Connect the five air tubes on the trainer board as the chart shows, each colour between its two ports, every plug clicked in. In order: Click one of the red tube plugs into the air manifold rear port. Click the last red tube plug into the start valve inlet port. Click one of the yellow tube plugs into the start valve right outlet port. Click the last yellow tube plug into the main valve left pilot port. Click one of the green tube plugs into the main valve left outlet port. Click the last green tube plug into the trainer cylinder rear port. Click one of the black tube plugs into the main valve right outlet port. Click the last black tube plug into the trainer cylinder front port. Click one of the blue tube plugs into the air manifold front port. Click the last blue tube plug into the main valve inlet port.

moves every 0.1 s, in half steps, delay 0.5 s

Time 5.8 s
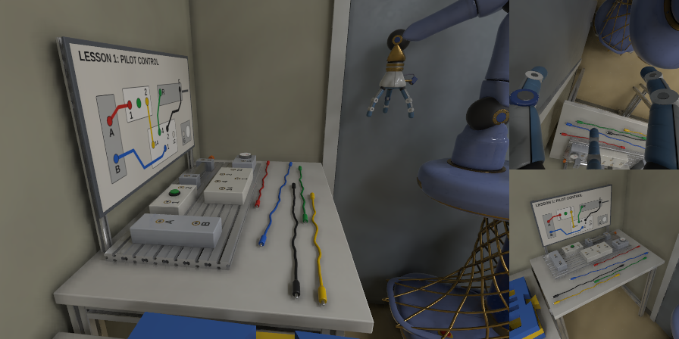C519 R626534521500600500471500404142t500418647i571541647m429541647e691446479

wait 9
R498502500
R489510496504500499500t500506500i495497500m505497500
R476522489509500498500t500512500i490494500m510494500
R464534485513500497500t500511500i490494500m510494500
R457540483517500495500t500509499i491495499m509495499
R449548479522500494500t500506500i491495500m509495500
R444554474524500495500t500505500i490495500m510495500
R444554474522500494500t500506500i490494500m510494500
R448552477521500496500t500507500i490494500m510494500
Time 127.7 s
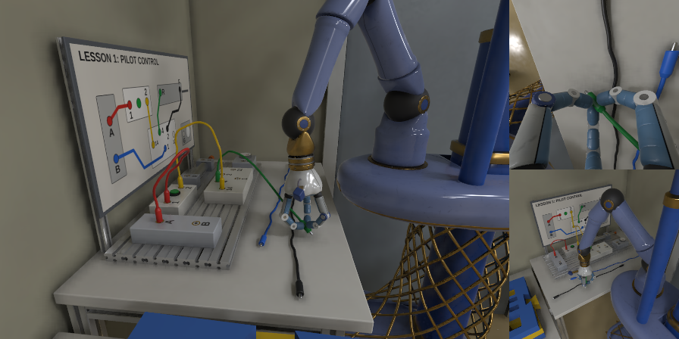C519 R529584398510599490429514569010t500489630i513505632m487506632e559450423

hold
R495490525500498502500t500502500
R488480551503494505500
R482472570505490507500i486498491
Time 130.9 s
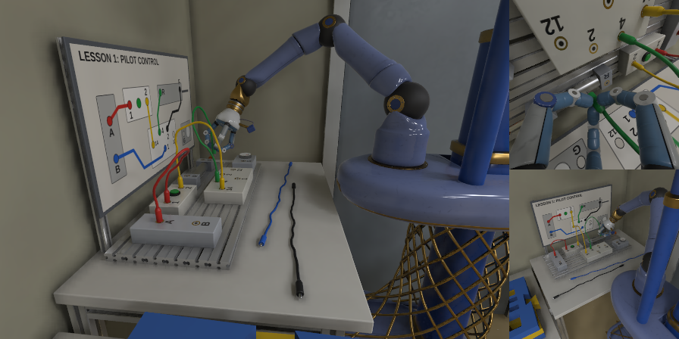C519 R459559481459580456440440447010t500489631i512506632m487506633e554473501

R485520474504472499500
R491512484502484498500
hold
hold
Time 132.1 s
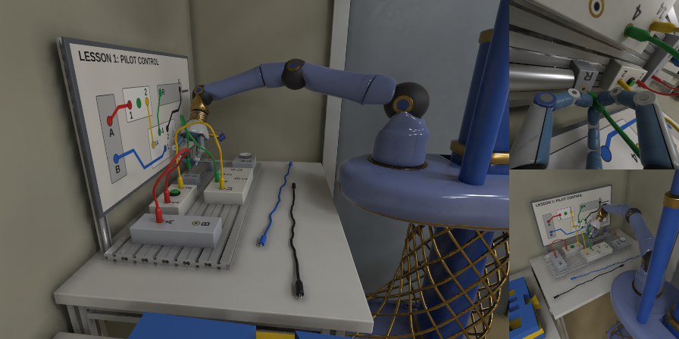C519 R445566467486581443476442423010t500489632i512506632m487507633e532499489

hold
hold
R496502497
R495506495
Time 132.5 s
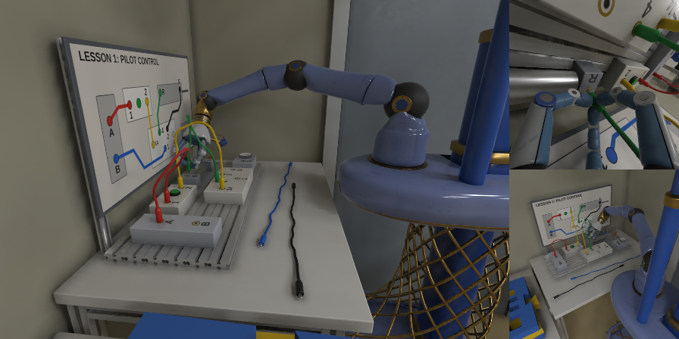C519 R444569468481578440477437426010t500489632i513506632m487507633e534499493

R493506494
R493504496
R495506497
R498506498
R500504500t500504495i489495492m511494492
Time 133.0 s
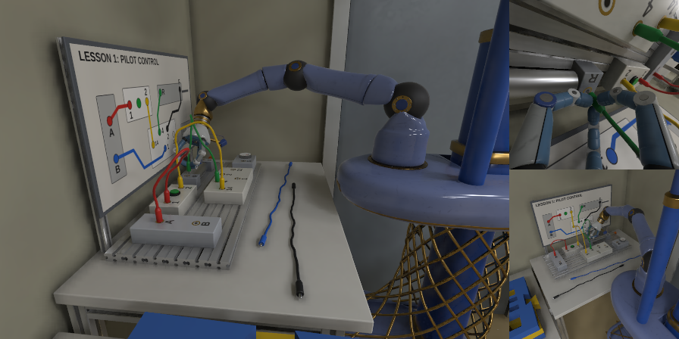C519 R444569468481578440477437426010t500489632i513506632m487507633e534500493

hold
Rt500504496
Rt500502499
R500502500502500500500m512495492
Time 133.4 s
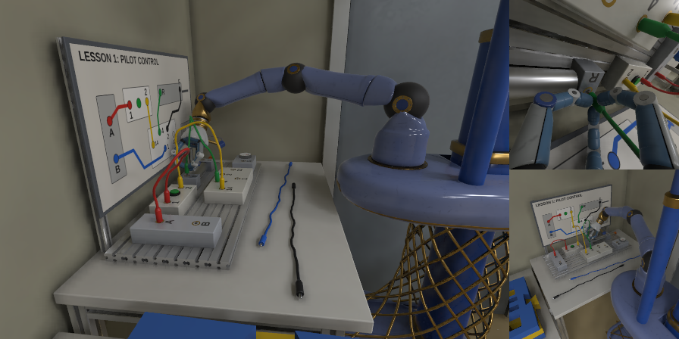C519 R443571467481578440477437426010t500489632i512506632m487507632e533502492

R500504500510502500500t500501500
R500506500521506498500
R500506498527508497500
R498506498529508496500t500501500i488496492
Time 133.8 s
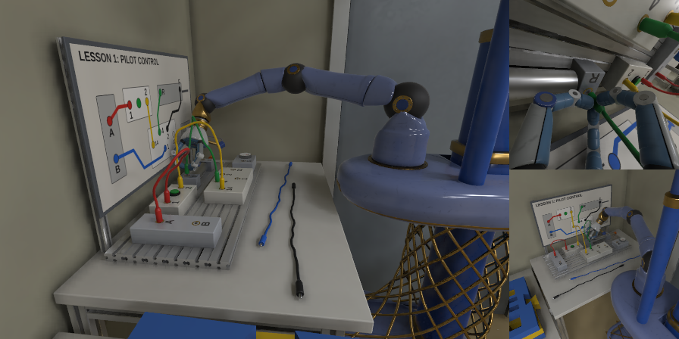C519 R443571467481578440477437426009t500491629i513506632m487506632e533502492

R498506500529508496500m512496492
R498506500527508497500
R500506502519506498500
Rt500501500i488496492
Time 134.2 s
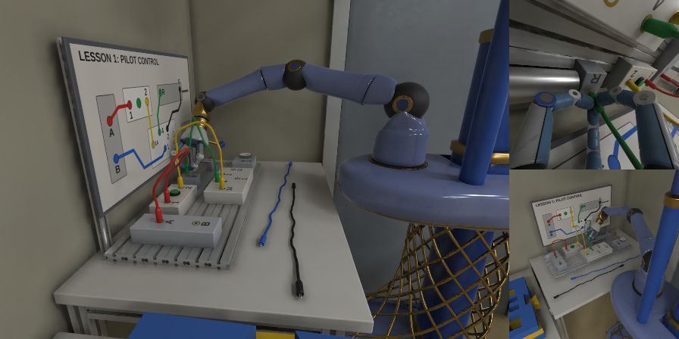C519 R443572467480583448475444421009t500491629i513505632m487506632e533495490

hold
hold
Rt500501500i490497494m509497494
Rt500501500i496499498m503499498
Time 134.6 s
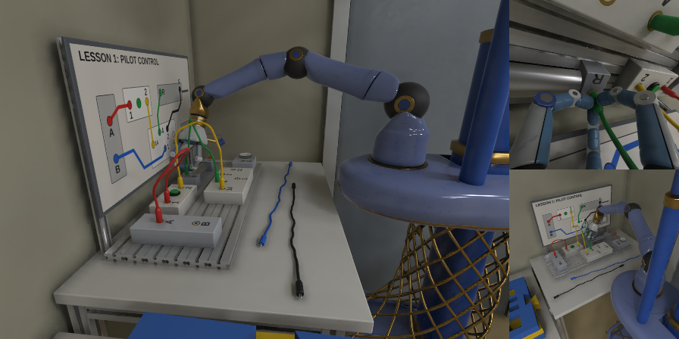C519 R443572467479592466469461413009t500490629i513506632m488506632e532488484

R500506502t500499500i501500500m499500500
Rt500498500i501500500m499501500
Rt500497500i502501500m498501500
Rt500497500m498502500
Rt500497500i502502500m498502500
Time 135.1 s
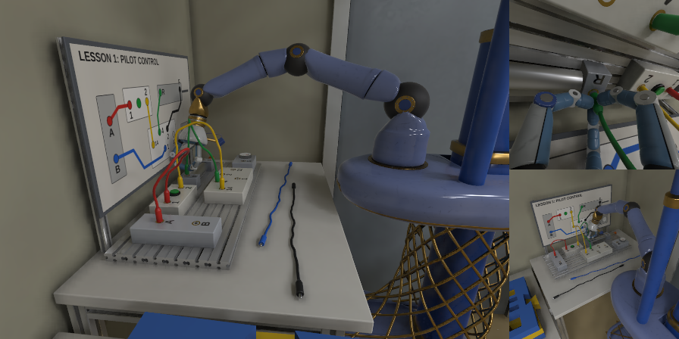C519 R443572467480592468468462413009t500491630i513506632m487506632e532488483

Rm499501500
Ri501501500
Rt500497501
Rt500497502i499501501m500501501
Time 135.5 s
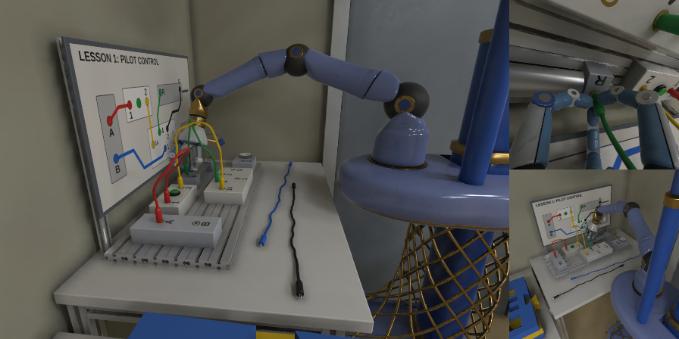C519 R443573468480592468468463413014t500488630i515507632m485507632e532488483

R499496494503500505500t500497502
R498490489504498509500t500498502
R498488487506498511500
R498488489506498511500
R500492492t500499500
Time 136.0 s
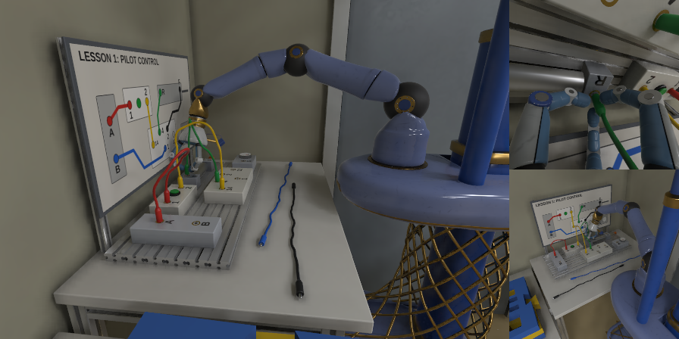C519 R443573467480593468468463413018t500484631i516508632m484508632e532488483

hold
hold
Rt500503500i497499500m503499500
Rt500505500i495498500m504498500
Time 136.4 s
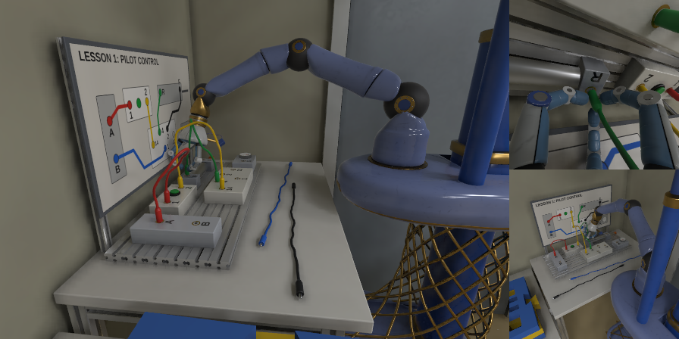C519 R442571466474592471471464411020t500482632i516509633m484509633e534484483

Rt500505500i495497500m504498500
Rt500499500i500499500m504497500
Rm504497500
Rt500501499i498498498m501500499
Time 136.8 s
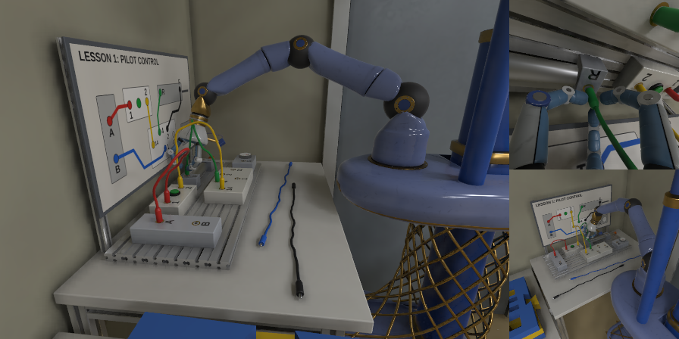C519 R442570465473592471472464411019t500482632i515509633m485509633e535482483

Rt500508496i490495494m507497495
Rt500513493i484492489m512494490
R500500500502500500500t500513492i484491488m514492489
R495502497511500496500t500514490i483490486m515491487
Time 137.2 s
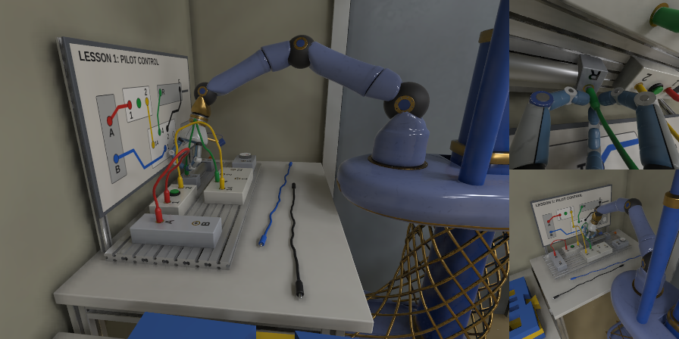C519 R442570465473592471472464411014t500483633i513508633m489506633e535482483

R491504496520500494500t500516489i482489485m517491485
R491508496515500497500t500517487i481488483m519491483
R495514497506500499500
R494518499t500517488
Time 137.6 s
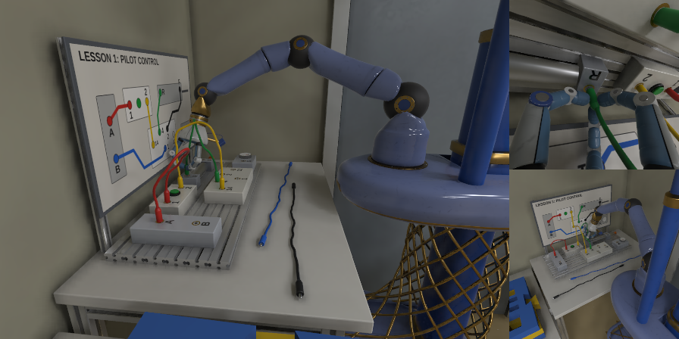C519 R442571466473592472472465411011t500484633i511507632m490505632e535482483

R494520499i482487484
R494520499
R494518499
Rt500516489i480487483m519490483
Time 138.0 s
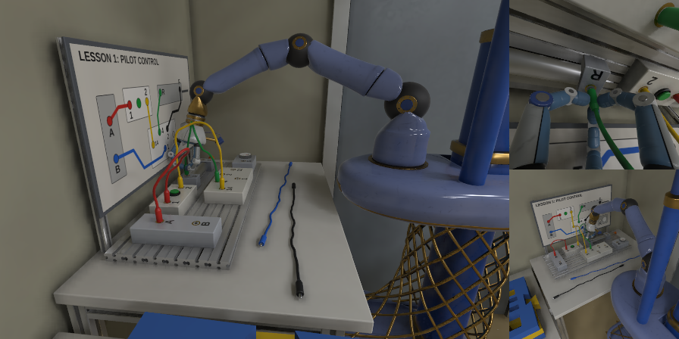C519 R442571465476595481472474408010t500485632i510507631m490505631e532482477

hold
hold
R496504499
R500496500
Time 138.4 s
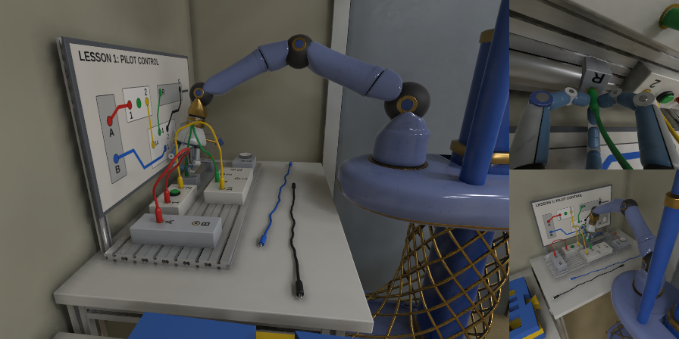C519 R442572466476595481471474408010t500485632i511508631m490505631e532483477

R500494500
hold
hold
R498498500t500513491i484491487m515493489
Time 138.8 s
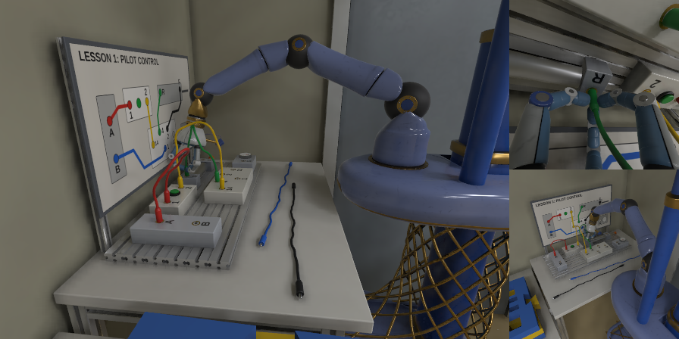C519 R442572466476595481471474408010t500485632i510508631m490504631e532483477

R500498500t500505497i494496496m506497497
Rt500499500i500500501m500500501
R500500502t500499500i501501500m499501500
Rt500498500i502501500m499501499
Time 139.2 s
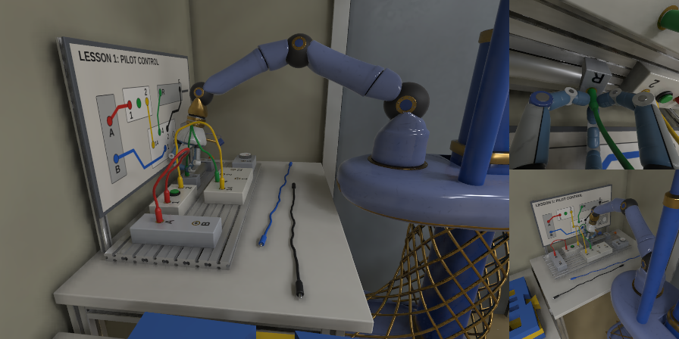C519 R442572466476595481471474408010t500485633i510507632m490504631e532482477

R501500506t500497500i502501500m499501499
R506494520t500494500i505503500m494504500
R513486537t500490500i511506500m488508500
R519480555t500491499i514507498m487509500
R530476563502500498500t500494500i510505500m492506501
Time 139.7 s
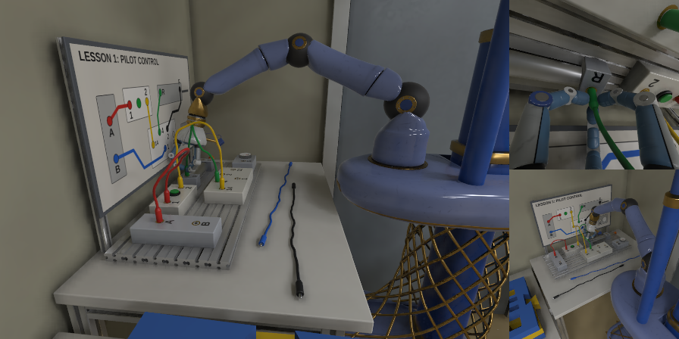C519 R442572466476595481472474408013t500483633i512508633m488505632e533482478

R559478551509498494500t500498499i503502500
R589484533518496489500i499499501
R609490514523494488500
R618496504525494487500i499499500
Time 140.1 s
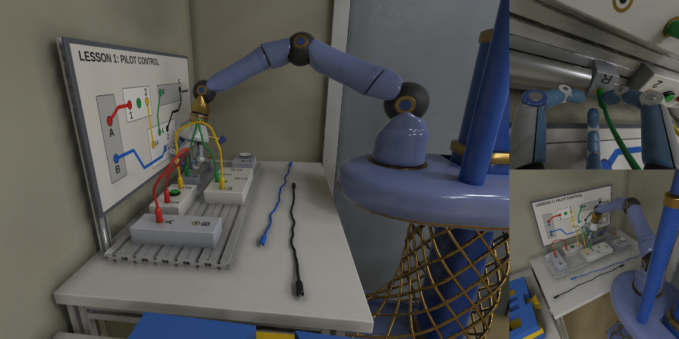C519 R444569473475595481471474408035t500474633i522513632m479511632e535480481

R622498492526494485500
R621500486526494485500
R622502484526494485500
R622504484526496485500
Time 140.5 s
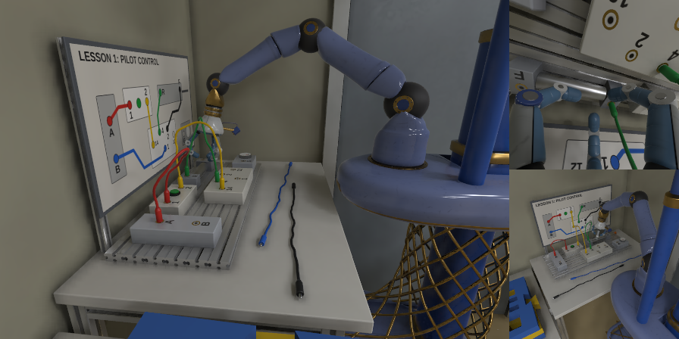C519 R458566481480597489472484405041t500472632i525515633m475514632e542471483

R622506482528496485500
R620506480530496484500
R616508481532496484500
R609514484534496484500
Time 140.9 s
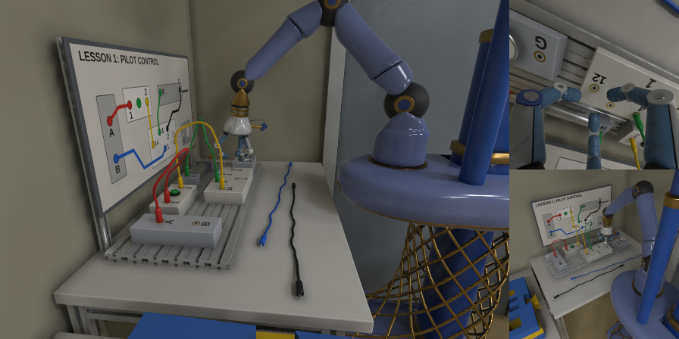C519 R488566480489599509477506403041t500472632i525514633m475514632e556451471

R597526485536496483500
R578534487538496485500
R550546494531496488500
R527554497520498492500
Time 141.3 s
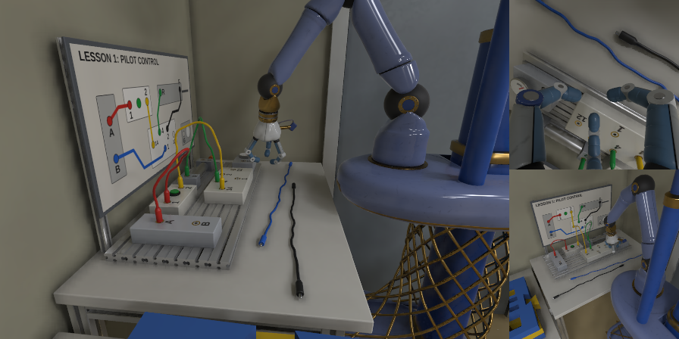C519 R510568477497596526481525405041t500472632i525514633m475514632e562444461

R510552500
R504540499504500499500
R502522500
R500506500
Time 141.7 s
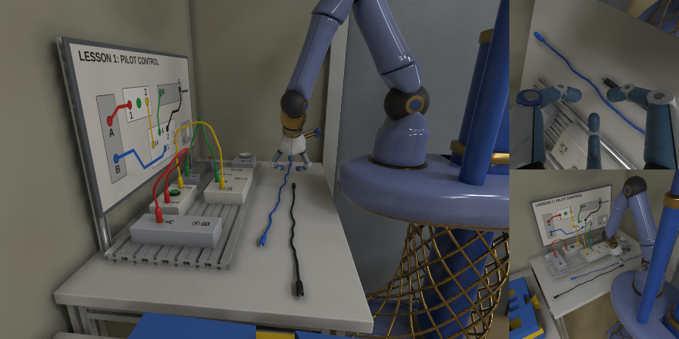C519 R529573475505586550487550414041t500472632i525514633m475514632e561444449

hold
hold
R502512500t500503500i498499500m502499500
R504524501498498500500t500505500i496498500m504498500
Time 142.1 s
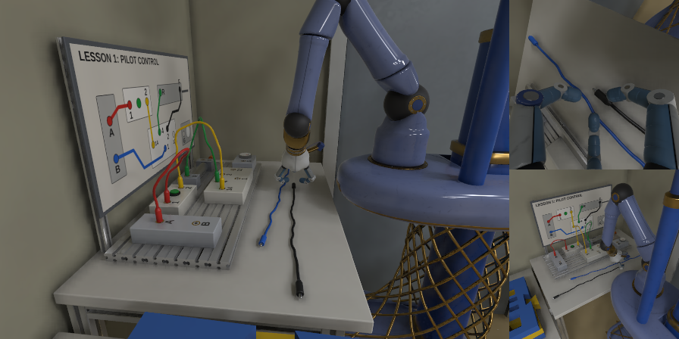C519 R532583475507583556489556418041t500472632i525514633m475514632e549453443

R502526500i496498500m504498500
R502522500t500499500i499500500m501500500
R506516499500504500500t500503498i494496496m506496496
R509512496500506500500t500500501i498499500m502499500
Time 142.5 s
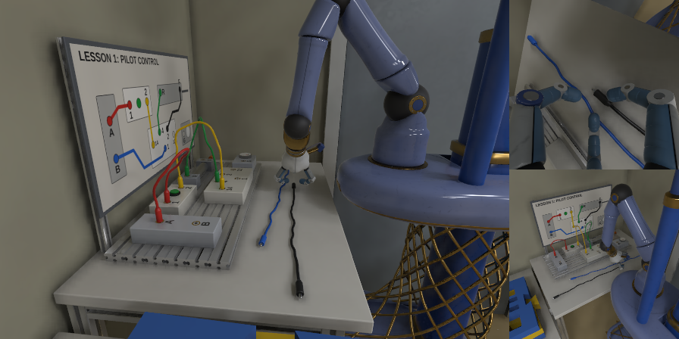C519 R532584475507583556489556418040t500472632i524514632m476514632e548454443

R503508496500504500500t500502499i496498498m504498498
R498508500t500507497i490494495m510494495
Rt500512493i485492490m515492490
R498504502t500509496i489495494m511495494
